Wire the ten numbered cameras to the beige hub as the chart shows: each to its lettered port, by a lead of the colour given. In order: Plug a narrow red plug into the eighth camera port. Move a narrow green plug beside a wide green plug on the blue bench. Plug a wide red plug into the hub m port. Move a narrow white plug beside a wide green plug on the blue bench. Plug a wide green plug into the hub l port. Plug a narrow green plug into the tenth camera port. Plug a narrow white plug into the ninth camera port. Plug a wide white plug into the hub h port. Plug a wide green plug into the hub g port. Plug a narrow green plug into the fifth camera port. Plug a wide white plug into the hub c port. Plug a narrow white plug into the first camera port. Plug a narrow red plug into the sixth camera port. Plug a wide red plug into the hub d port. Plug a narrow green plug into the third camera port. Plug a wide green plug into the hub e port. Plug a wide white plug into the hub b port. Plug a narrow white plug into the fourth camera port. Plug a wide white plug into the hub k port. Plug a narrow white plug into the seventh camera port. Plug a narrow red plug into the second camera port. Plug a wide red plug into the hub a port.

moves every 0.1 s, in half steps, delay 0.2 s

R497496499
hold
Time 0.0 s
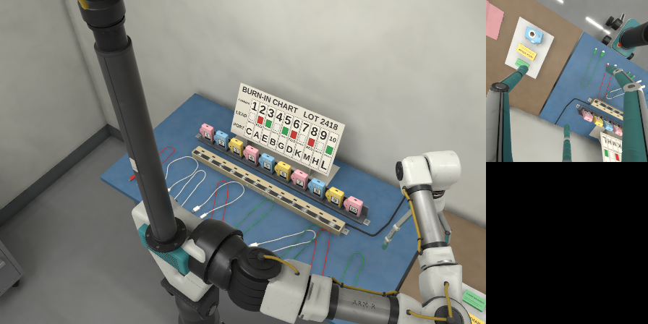C549 R608797438500600500421500561175t500404700i583548700m417548700e586743351

hold
R496498500
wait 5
R497496499500508500500
R497496499500542500500t500506500i495497500m505497500
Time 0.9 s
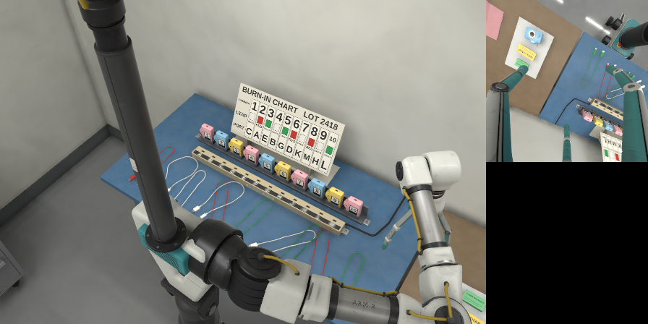C549 R608797438500600500421500561175t500404700i583548700m417548700e586743350

R496498500500584500500t500512500i490494500m510494500
R496498502499612498500t500512500i490494500m510494500
R496498502499622498500t500511500i491495500m509495500
R496496502500624500500t500511500i490495500m510495500
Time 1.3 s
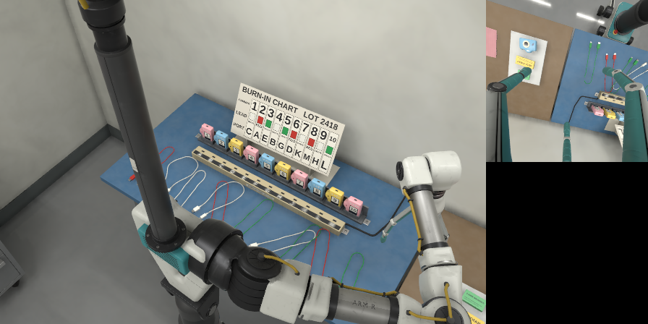C549 R608797438500600500461500592154t500417700i572542700m428542700e586743351

R497496499500624500500t500511500i490495500m510495500
R497496499500624500500t500511500i491495500m509495500e499494494
R497498499500616500500t500511500i491494500m509494500
R496496500500582500500t500511500i491494500m509494500
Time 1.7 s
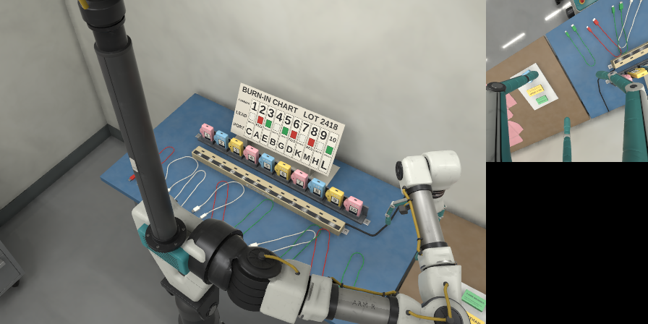C549 R608797438500600500536500593126t500432700i560535700m440535700e586744351

Rt500511500i490494500m510494500
Rt500511500i490494500m510495500
Rt500511500i490494500m510494500
R497498499t500512500i490494500m510494500
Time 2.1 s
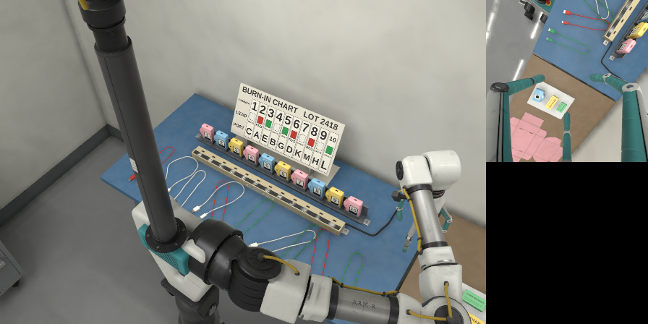C549 R608797438500600500559500581100t500445700i549528700m451528700e586743351

Rt500512493i490494497m510494498
Rt500512482i490494487m510494487
R496496500t500512471i490494477m510494477
R493494499t500511476i490494472m510494472
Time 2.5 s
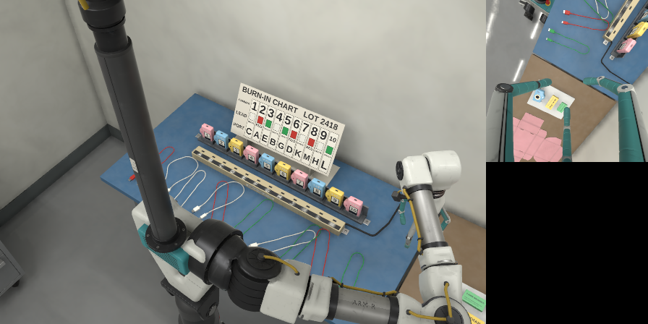C549 R608797438500600500559500581062t500464686i533519691m467519691e586743351

Rt500511487i491495481m509495481
Rt500511497i491495492m509495492
Rt500511499i492496498m508496498
Rt500505500i490495500m510495500
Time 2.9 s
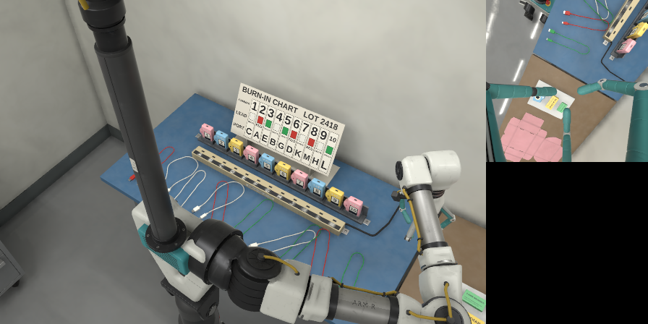C549 R607797438500600500559500581036t500477668i522512668m478513668e586743351

Rt500505500i496498500m505497500
Ri496498500m504497500
Rt500506497i495497497m505497497
Rt500502499i498498499m503499499 B497502500
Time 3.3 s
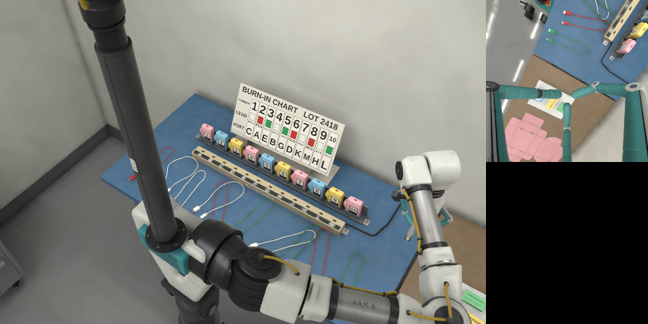C549 R607797438500600500559500581017t500485667i513508667m487507668e586743351

Rt500499501i500500501m500500501 B488508501
B476516503
Rm498501501 B464524504
B456530505
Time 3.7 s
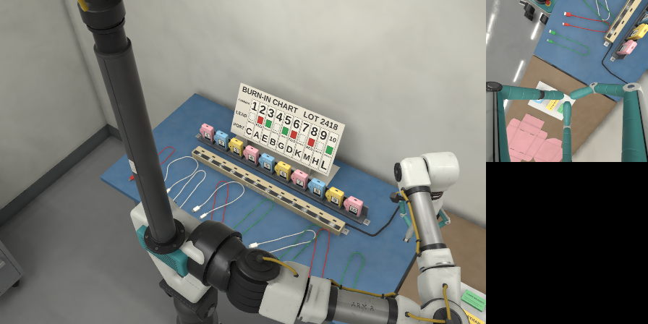C549 R600798435499600500559501581015t500486668i512507668m488507668e581743349

B452532506
B453531506
B457528505
B464522503
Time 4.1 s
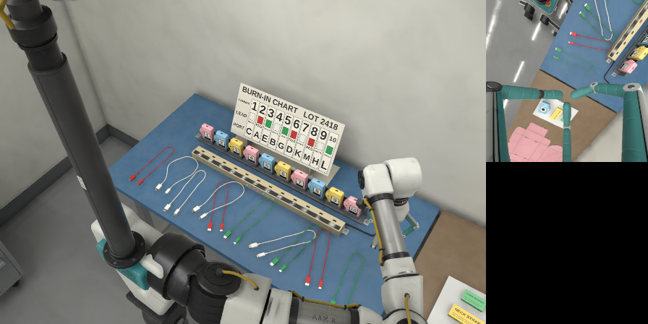C549 R577796432500600500557500582016t500485668i512507668m487507668e559743344

B475515502
B489507501
hold
R507504501
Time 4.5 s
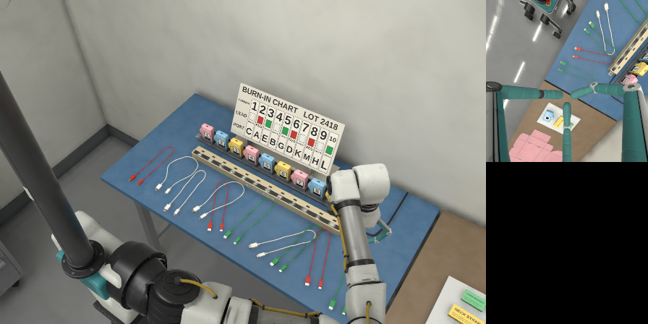C549 R564796428500600500557500582016t500485668i512507668m487507668e546743340

hold
hold
hold
hold
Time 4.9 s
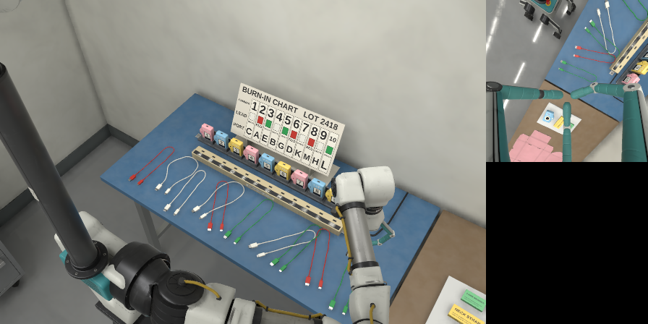C549 R567797427499600500557500582016t500485668i512507668m487507668e547743340

hold
hold
hold
hold
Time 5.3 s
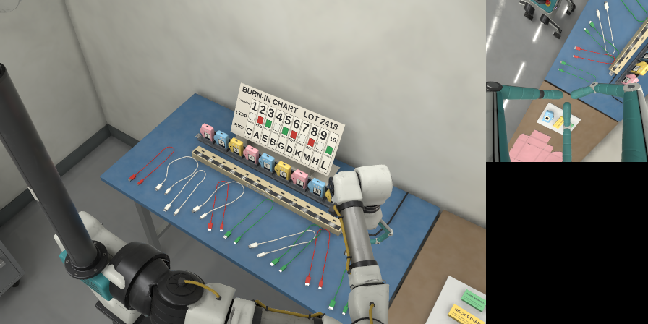C549 R566797428500600500557500582016t500485668i512507668m487507668e547743340

R497500499
R496506500e499518498
R496520500e498538501
R496536500e499556503
R497548499e498566501
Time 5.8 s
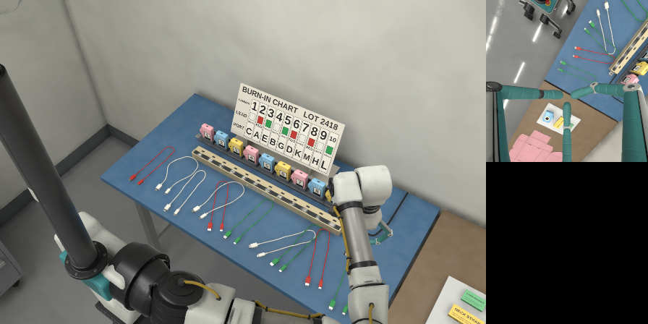C549 R565799428500600500557500582016t500485668i512507668m487507668e547746341

R497560499e498572501
R497560499e498570501
R496554502e498564501
R496542502e501554502
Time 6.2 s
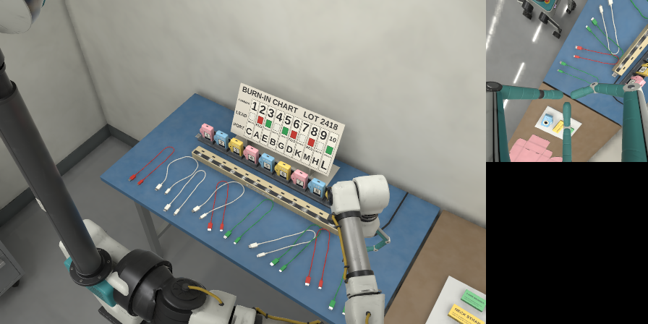C549 R566810428500600500557500582016t500485668i512507668m487507668e546758341

R496546500e500556500
R497544499e500554500
R497544499e500552500
R496540500e502550499
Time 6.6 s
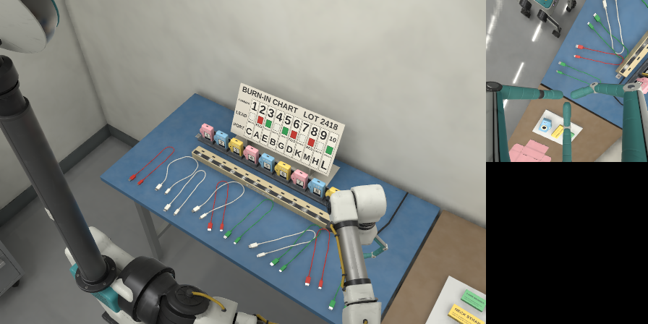C549 R566819428500600500557500582016t500485668i512507668m487507668e546768341

R496544500e503554501
R497548499e503560501
R497550499e503562501
R497550499e503564501
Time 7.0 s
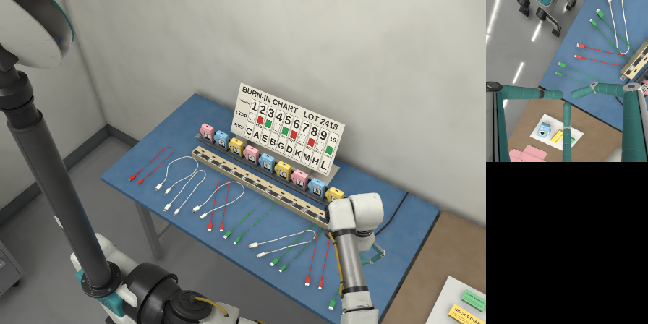C549 R566828428500600500557500582016t500485668i512507668m487507668e547778342

R497546499e503564503
R497536499e504560505
R496522500e502548505
hold
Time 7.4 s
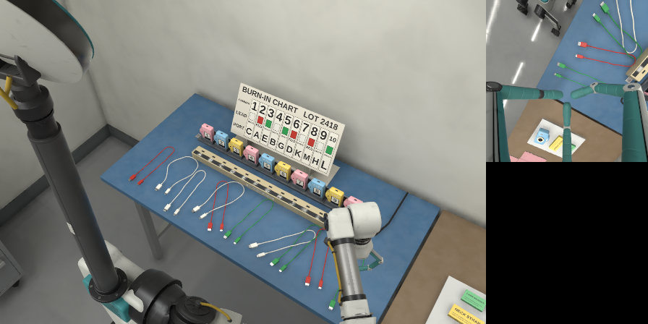C549 R566835428500600500557500582016t500485668i512507668m487507668e547789342

hold
hold
hold
R478524529491492504500e506502534
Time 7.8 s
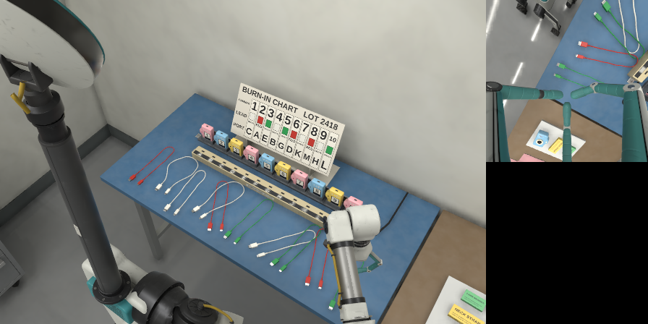C549 R565836428500600500557500582016t500485668i512507668m487507668e548793343

R460548557484484507500e513500571
R446570576478476510500e516496596
R448578575476476510500e512492597
R452586565476476510500e508486593
